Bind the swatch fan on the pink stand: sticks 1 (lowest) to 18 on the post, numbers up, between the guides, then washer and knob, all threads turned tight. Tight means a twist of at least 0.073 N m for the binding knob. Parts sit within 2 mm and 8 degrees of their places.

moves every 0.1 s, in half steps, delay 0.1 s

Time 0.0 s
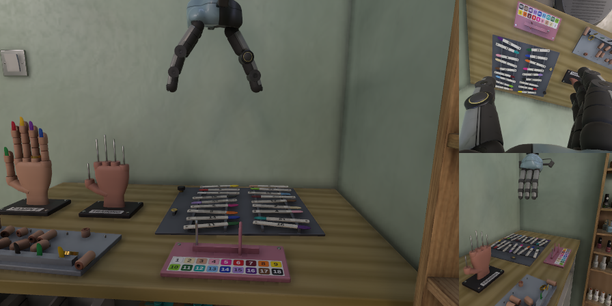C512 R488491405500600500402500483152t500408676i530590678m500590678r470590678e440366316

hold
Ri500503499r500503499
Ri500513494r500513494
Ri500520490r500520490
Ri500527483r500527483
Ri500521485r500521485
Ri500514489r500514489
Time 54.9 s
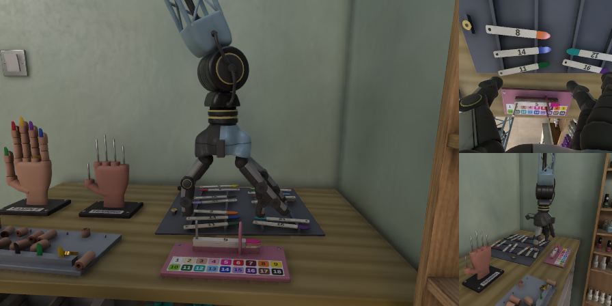C512 R493556397502600502600498494131t500421676i530623658m500576679r470620661e435391366

R492500610504494500500
R492500610504494500500r500505496
R494502608506496500500r500503497
R494502608506496502500
R494504608506496502500r500505496
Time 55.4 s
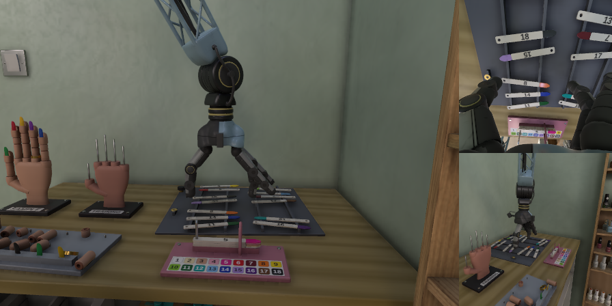C512 R492556425502600505600499498133t500421676i530625657m500577679r470620661e430400376

R492506608504494500500r500505496
R492510604504494500500
R494510594504496500500r500503497
R496512576
R496514556
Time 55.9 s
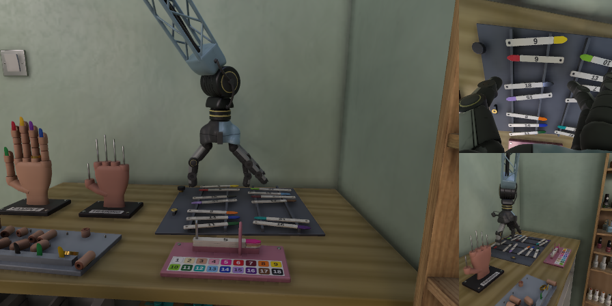C512 R490558450500600507600500503133t500420676i530625657m500577678r470624658e429411384

R496514534
R500510518
R500506506
hold
hold
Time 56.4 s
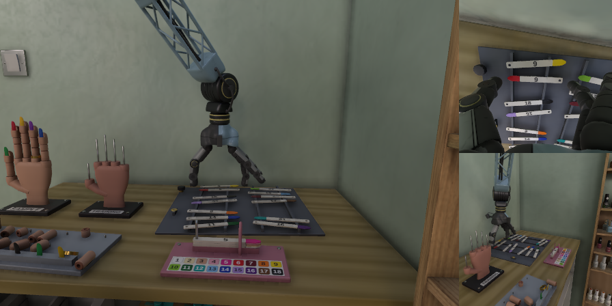C512 R489561458500600508600500503133t500420676i530625657m500577678r470625657e428417388

R500500500
hold
hold
R500506500502500498500
R500514500502500496500
R500520500
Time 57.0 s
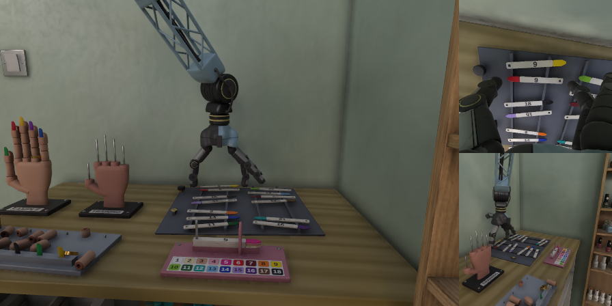C512 R489562458501600509600499503133t500420676i530625657m500577678r470625657e429417388

R500520500
R500514500
R498508500
hold
R500502500
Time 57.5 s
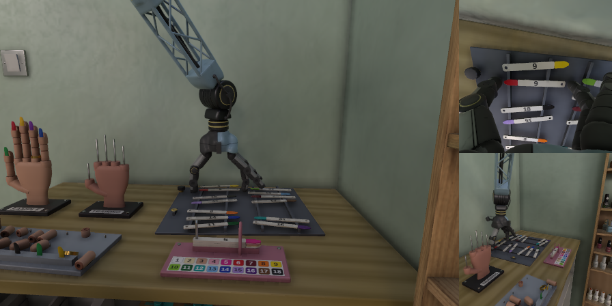C512 R489566459502600509600498503133t500420676i530625657m500577678r470625657e429419389

hold
hold
Rt500501500i500501498m500497500r500501499
Rt500505501m500495501
Rt500507502i500502498m500495501r500501499
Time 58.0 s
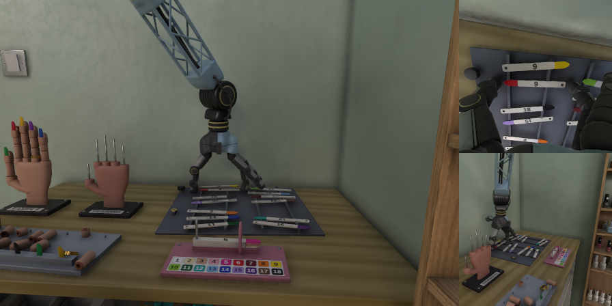C512 R489566459502600509600498503131t500421676i530624657m500575679r470625656e429420389

Ri500499501m500495501
Rm500495501
Rt500504501i500499501m500495501
Ri500499501m500495501
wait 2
R500482492
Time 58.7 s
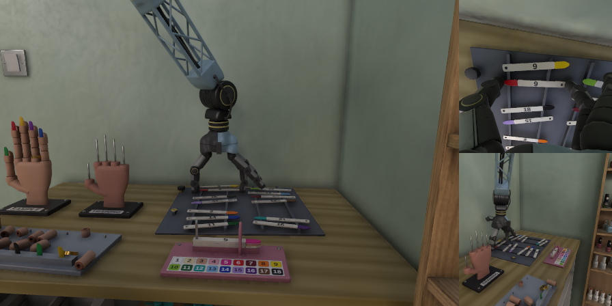C512 R489566459502600509600498503123t500424677i530624657m500570680r470626656e429420389

R500462482500496498500
R504446458502470498500
R504446434500442500500
R510454418500424502500
R508464416500416502500
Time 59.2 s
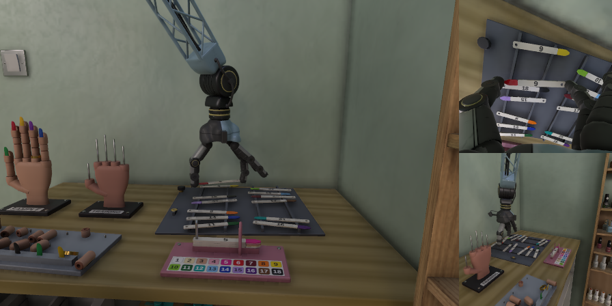C512 R490556448500600509596497529122t500425677i530624657m500570680r470626656e431409382

R506474416500410502500
R506478416500408502500
R508480414500406502500
R508482412498406500500
R508486410498404500500
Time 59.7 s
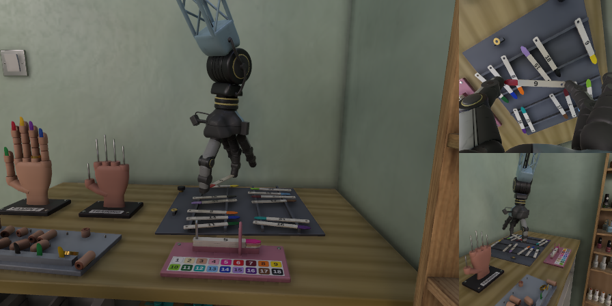C512 R491549426493600507543497590122t500425677i530624657m500570680r470626656e446395363

R508488408498402502500
R510490406498400502500
R508492406500400502500
R506496406500398502500
R506496404498398502500
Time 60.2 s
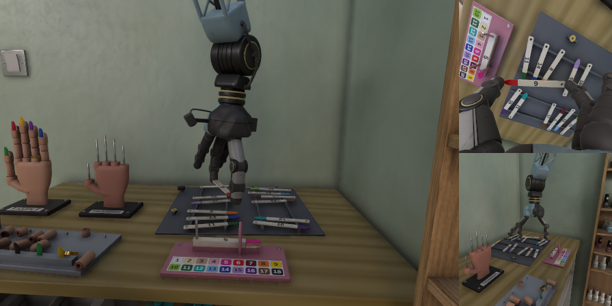C512 R493547400491600498448497586122t500425677i530624657m500570680r470626656e459387342

R506498404498396500500
R506500408498400500500
R506504412498408502500
R506508426498430502500
R504510442500452500500
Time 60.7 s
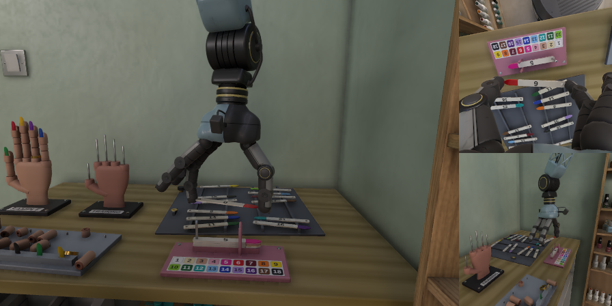C512 R495547377496599491402497519122t500425677i530624657m500570680r470626656e464383327

R500510464500476500500
R500512480500492500500
R502510492
hold
hold
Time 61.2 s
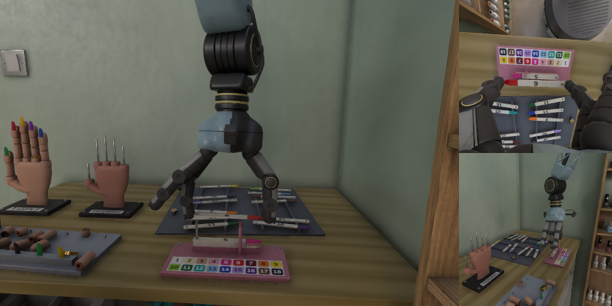C512 R495550371497600491400497507122t500425677i530624657m500570680r470626656e465383324

hold
hold
R496502504
R494504506500502500500
R496506504
R500508502
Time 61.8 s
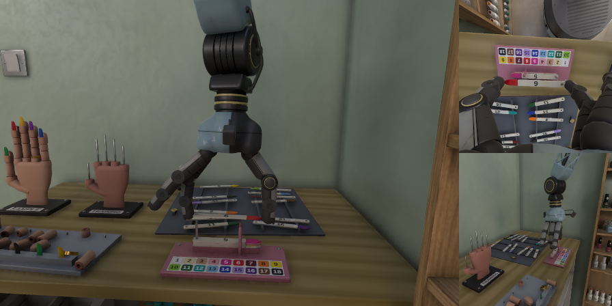C512 R494550372497600491400497508122t500425677i530624657m500570680r470626656e465383325

R500508500
R500508500
R498510500
R500514500
R500518500
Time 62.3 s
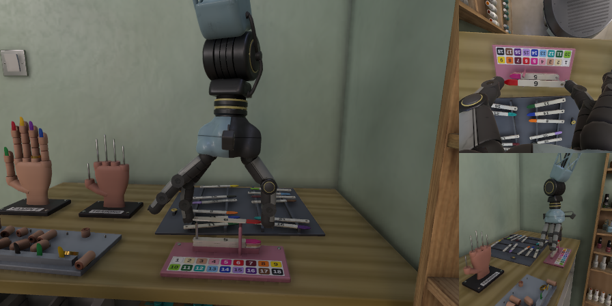C512 R494552372497600491400497509122t500425677i530624657m500570680r470626656e466384326

R500522498
R500524498
R500524500
R500524500
R500522500
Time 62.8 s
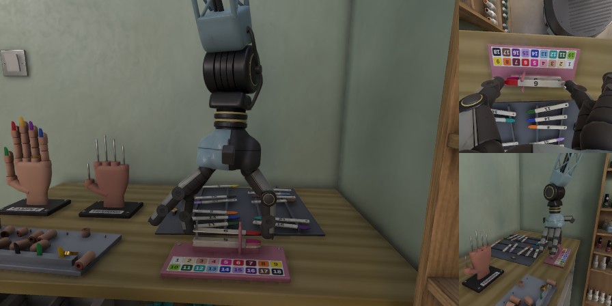C512 R494559372496600491400497509122t500425677i530624657m500570680r470626656e469389329

R500516500
R500510500
hold
hold
hold
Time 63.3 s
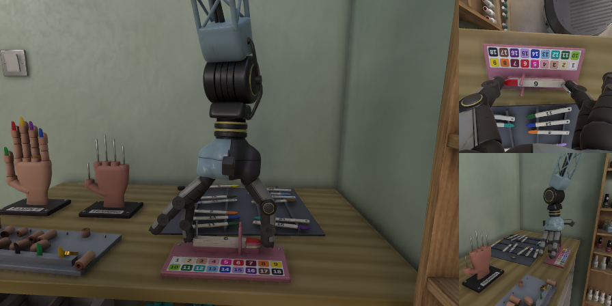C512 R494562372497600491400497509122t500425677i530624657m500570680r470626656e470390331

Rt500502500m500498500
Rt500499500m500500501
Rm500501500
Rt500499500
Rt500499500m500501500
Rt500498500
Rt500496500m500504500
Rt500495500m500505500
Rt500497499i500501500m500505499r500499501
Rt500498499
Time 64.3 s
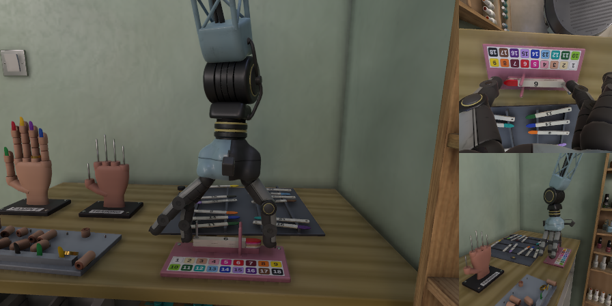C512 R494562372497600491400497509132t500420677i530624657m500576680r470626656e470390331

Rm500503498
Rm500502499
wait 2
R504486512t500502500m500499500
R512472530t500503501m500497501r500499501
R526470556t500506501i500497503m500492502r500494505
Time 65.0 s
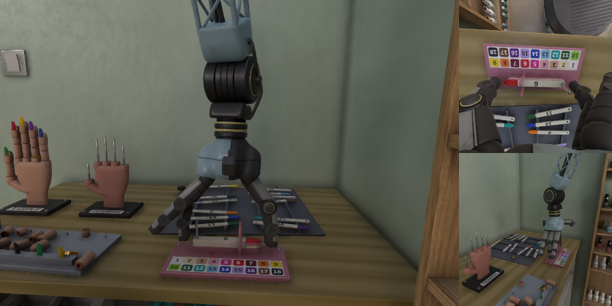C512 R495560374497600491400497509136t500419676i530625657m500579678r470625656e469390330

R536480578502500500500t500500499i500500499m500501500r500500501
R544490594t500501500i500499500m500497500r500499501
R548492600504498498500t500504501i500495504m500493501r500494505
R548494604506498498500t500499500i500502499m500502499r500502498
R550498606506500498500m500504499r500503497
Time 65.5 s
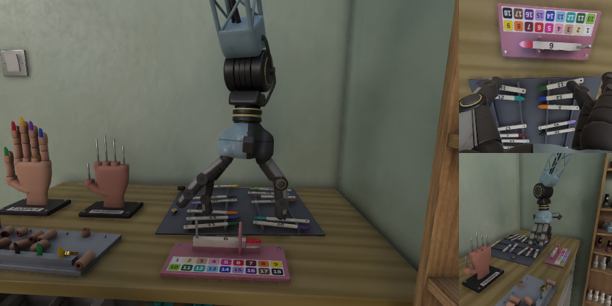C512 R506556395497600493400498508126t500423677i530621660m500572680r470620661e473398337

R550502604506500498500
R550504604506498498500
R548504604506498498500
R548506602506500496500
R546510596506500496500
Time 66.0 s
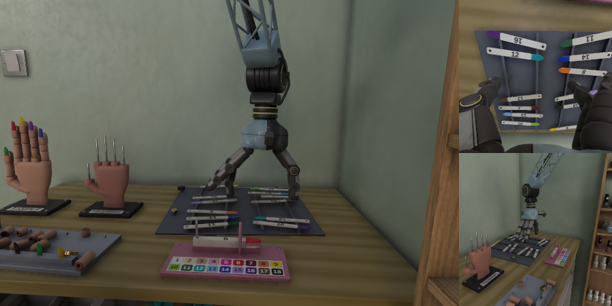C512 R517556420497600496400498507133t500421676i530625657m500577678r470624657e477410346

R542512588
R534514570504498498500
R526516554
R516514532
R508512518
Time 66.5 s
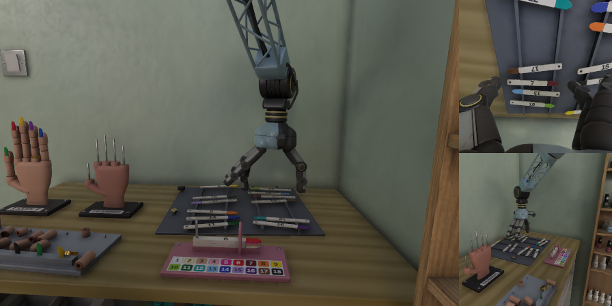C512 R528560441498600499400498506133t500421676i530625657m500577678r470624657e479429358

R504508506
hold
hold
hold
R498508500502502500500
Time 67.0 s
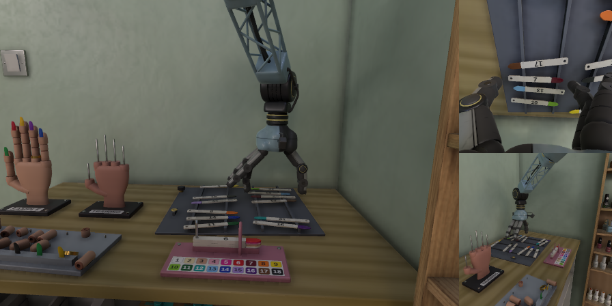C512 R529561443499600499400499506133t500421676i530625657m500577678r470624657e479431359

R496516500
R496522500502502500500
R498522500
R500516500
R500510500
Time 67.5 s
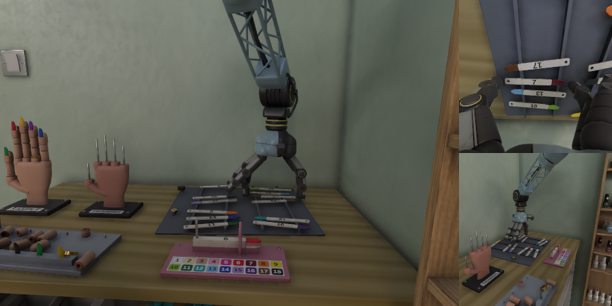C512 R528565443499600501400499507133t500421676i530625657m500577678r470624657e479432359

hold
hold
hold
Rt500501500i500501499m500495501
Rt500504501
Rt500506502m500495501
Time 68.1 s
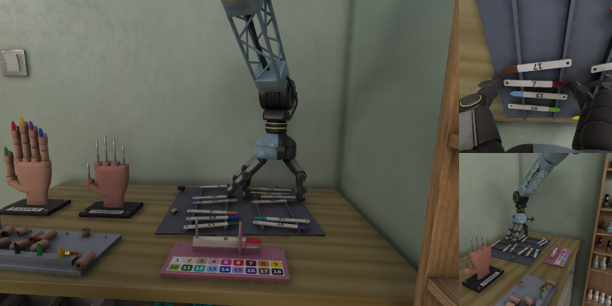C512 R528566443499600501400499507132t500421676i530625657m500576679r470624657e480433359

Rt500506502m500495501
Rm500495501
Rm500495501
Rm500495501
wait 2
R496482494m500497500
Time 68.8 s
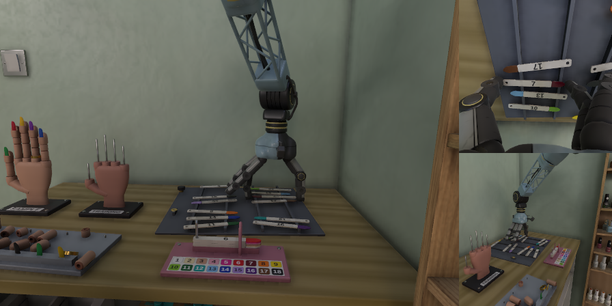C512 R528566443499600501400499507124t500423677i530624657m500570680r470624657e480433359

R492462484500506500500
R484446462500534498500
R472446440498564500500
R466452432500586500500
R466462428500596500500
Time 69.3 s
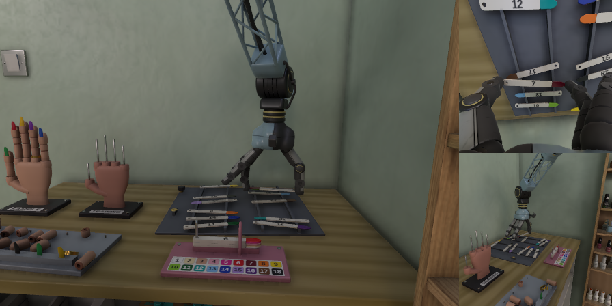C512 R525557436500600501405500530123t500424678i530624657m500570680r470624657e476420355

R466474426498600500500
R464478424498602502500
R464482422498604502500
R464482420498606500500
R464486422498608500500
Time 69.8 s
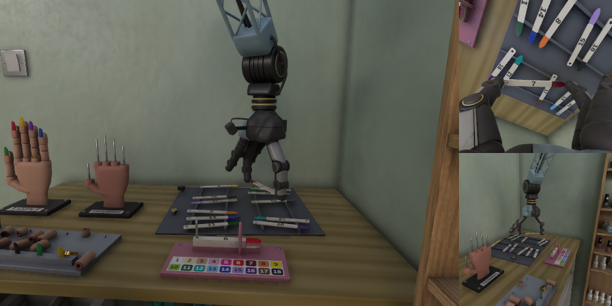C512 R516550416501600501465499594123t500424678i530624657m500571679r470624657e463399352

R462488422498608500500
R462492420498608502500
R462494420498608502500
R464496420498608500500
R464498420498608500500
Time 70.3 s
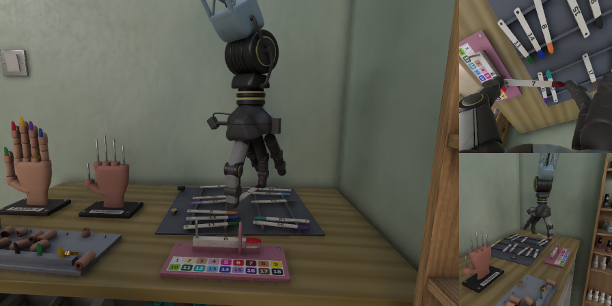C512 R506547396501600500558499581123t500424678i530624657m500571679r470624657e449387352

R464500424498602500500
R466504428498596502500
R472506440498578500500
R476510448498558500500
R482512464498532500500
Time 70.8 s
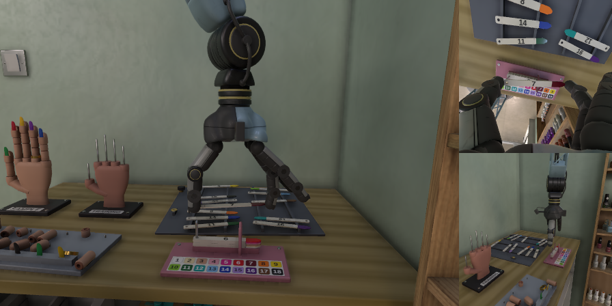C512 R497548375501600499600499501123t500424678i530624657m500571679r470624657e438381352

R490512480
R496510492
hold
hold
R500500500500500500500
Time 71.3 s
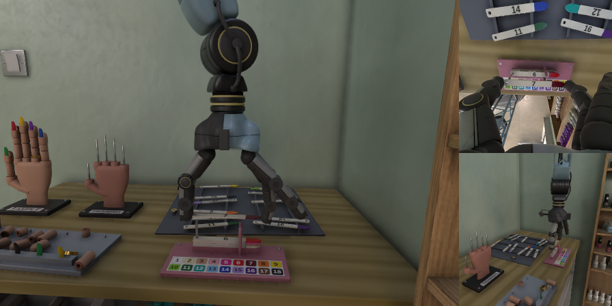C512 R495550371501600499600499492123t500424678i530624657m500571679r470624657e439381353

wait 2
R500502502
R500504502
R500508500
R498512500
R498514500
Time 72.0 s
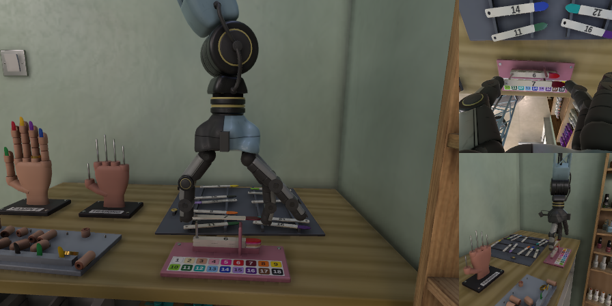C512 R495551371501600499600499492123t500424678i530624657m500571679r470624657e439382353

R500514500
R500516500
R500520500
R500522500
R500522498
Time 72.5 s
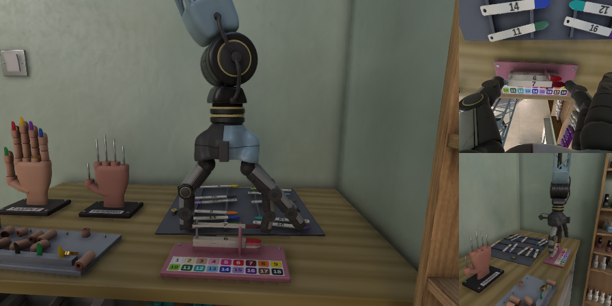C512 R495555371501600499600499492123t500425678i530624657m500571679r470624657e442384354

R500522500
R500522500
R500516500
R500508500
R500502500
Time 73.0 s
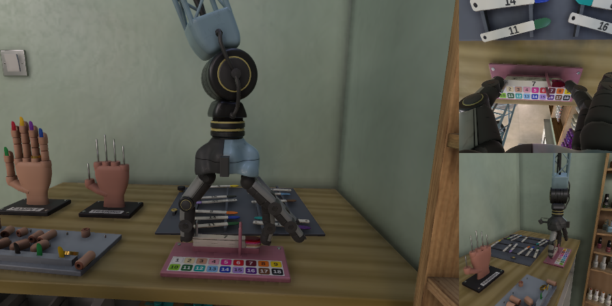C512 R495561371501600498600499492123t500425678i530624657m500571679r470624657e445388356

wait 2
Rt500501500i500501499m500498500
Rt500501500i500501500m500500501
Rt500499500m500501500
hold
Rt500498500i500501499m500501500
Rt500498500
Rt500495500m500504500
Rt500496499i500502498m500505499
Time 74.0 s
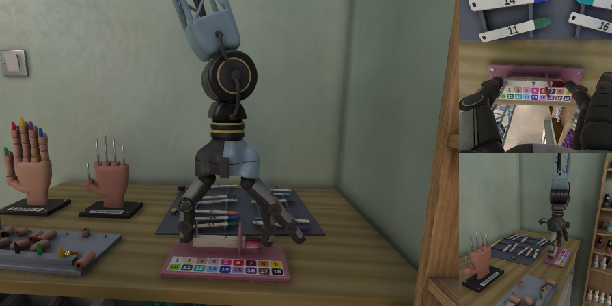C512 R495561371501600499600499492127t500422677i530622659m500573679r470624657e445388356

Rt500497499m500505499
Rm500504499
Rt500499499i500503497
Ri500504496
hold
Rm500501500
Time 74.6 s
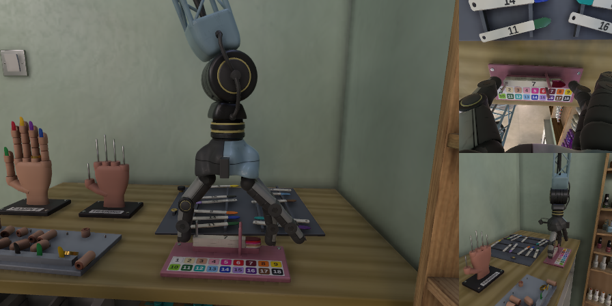C512 R495561371501600499600499492137t500419676i530622660m500580678r470624657e445388356

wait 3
R498486508t500502500i500503497m500497500
R494472522t500503501i500502498m500496501r500499501
R490468548t500501500i500503497m500500499r500501500
R484478570500502500500m500499500
R484488586t500503501i500502498m500495501r500497503
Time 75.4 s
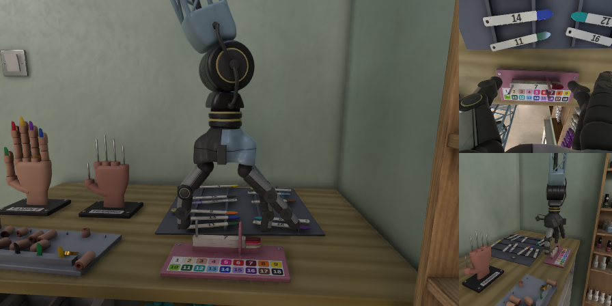C512 R494556378501600499600499491134t500420676i530620661m500578678r470625656e441386357

R482496592500502500500t500499500i500504496m500499500r500499501
R482502596500502500500t500503501i500503497m500495501r500498502
R482504596t500500499i500505496m500502499r500501499
R482508588502502500500r500501499
R484512580502502500500t500499499
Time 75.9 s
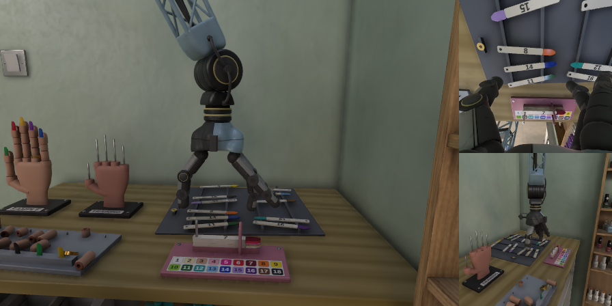C512 R489556402501600499599499490130t500422677i530620661m500575679r470623658e431392369

R488518562i500504496r500502498
R490520548
R494518526i500503497r500503497
R498512512i500504496
R500508504
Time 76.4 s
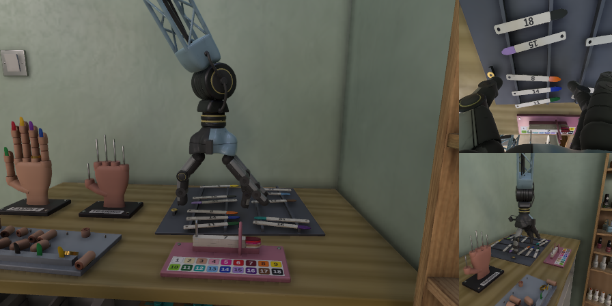C512 R487561415500600499599499489132t500421676i530622660m500577678r470622659e428399377

hold
Ri500503497
hold
hold
R498504498500502498500
R498508496500502496500i500503497
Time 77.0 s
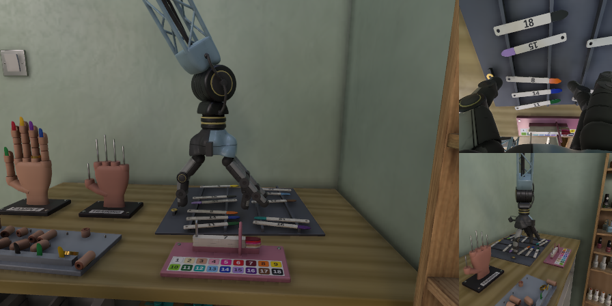C512 R487561415501600499599499489132t500421676i530621660m500577678r470622659e428399377

R496514496
R498514498
R500512498i500503497
R502506500
R506502500i500503497
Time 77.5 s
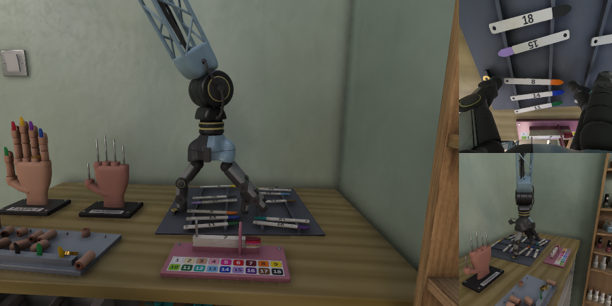C512 R487564414502600499599498488132t500421676i530619662m500577678r470622659e428401378

R512500498i500503497
R512500498i500503497
Ri500503497
R496500500
R488502500i500505496
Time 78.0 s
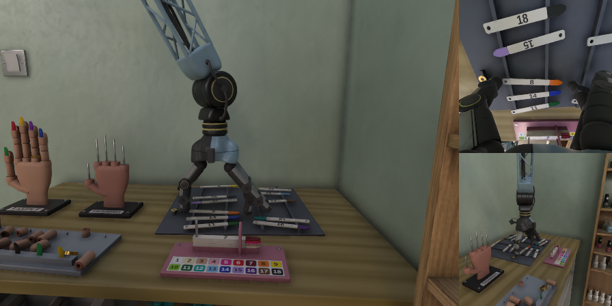C512 R489564414502600499599498488132t500421676i530616664m500577678r470622659e429401378

R490506500
R496508502i500506495
R500506500i500505496
Ri500504496
hold
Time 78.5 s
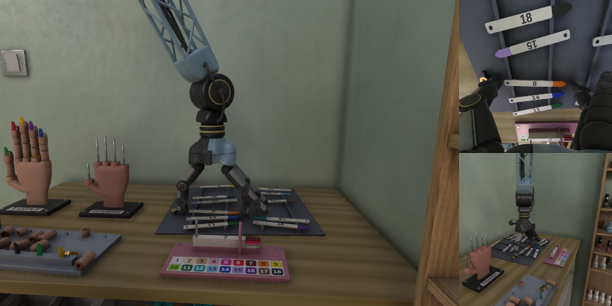C512 R487566414502600499599498488132t500421676i530622659m500577678r470622659e429402379

hold
Rt500502501i500503497m500496501r500502499
Rt500507502i500502498m500495501
Ri500501499m500495501
Rt500507502m500495501r500502498
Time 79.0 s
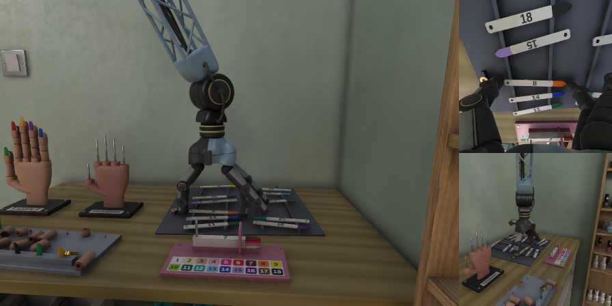C512 R487566414502600499599498488126t500424677i530625656m500573679r470623658e429402378

Rt500507502m500495501r500503497
Rr500502498
Rt500507502
hold
hold
R500482496
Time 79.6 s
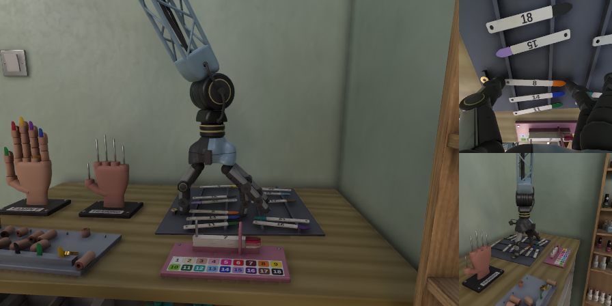C512 R487566414502600500599498488122t500427679i530625656m500572679r470626656e429402378

R502462490
R506442470m500494501
R508436448
R514440426500498500500
R516450410500498500500
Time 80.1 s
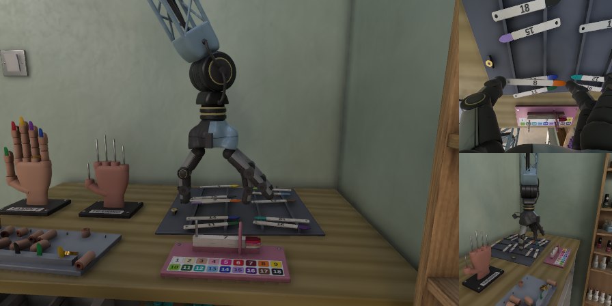C512 R488554407502600500599498488121t500428679i530625656m500573679r470626656e427393372

R520464400500498500500
R518476398500496500500
R518486402
R516496410
R514506426
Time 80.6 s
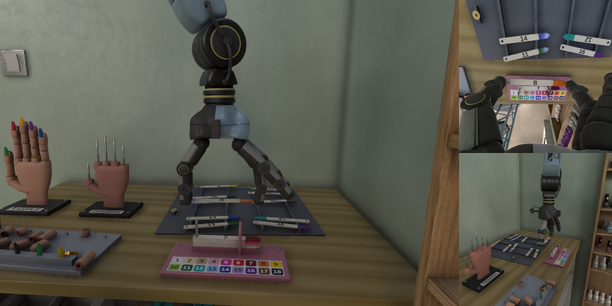C512 R493547381503600501600497491121t500428679i530625656m500573679r470626656e432381357

R510512444498498500500
R506512468
R502512484
R500508496
R500504500
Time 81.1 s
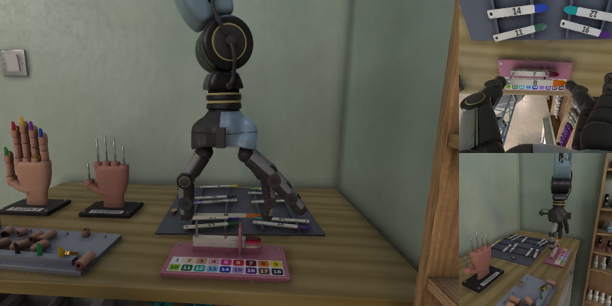C512 R495549371503600500600497491121t500428679i530625656m500573679r470626656e437380352

hold
R500500500
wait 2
R498502500
R496504500
R496504500
R498504502
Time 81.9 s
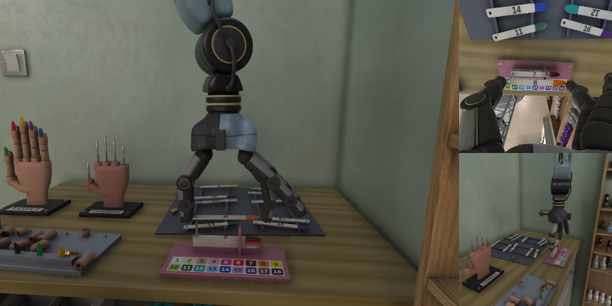C512 R494550371503600500600497491121t500428679i530625656m500573679r470626656e438380352

R500504500
R500506500
R500510500
R500514500
R500520500
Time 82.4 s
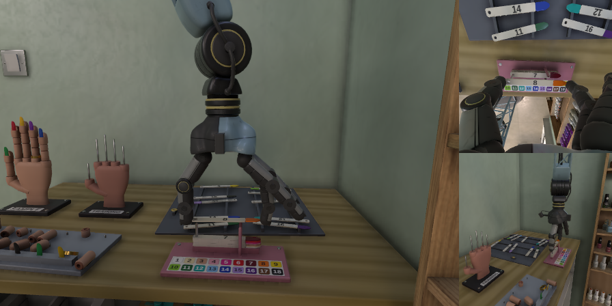C512 R494552371503600500600497492121t500428679i530625656m500573679r470626656e439381353

R500526498
R500530500
R500530500
R498522500
R500510500
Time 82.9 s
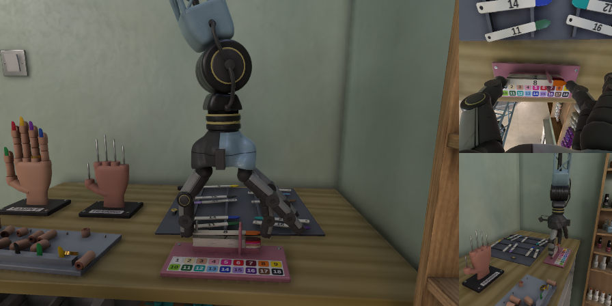C512 R494558371503600500600497492121t500428679i530625656m500573679r470626656e443386355

R500502500
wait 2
Rt500502501m500497501
R500500498500502500500t500501500m500500501
Rt500499500m500501500
hold
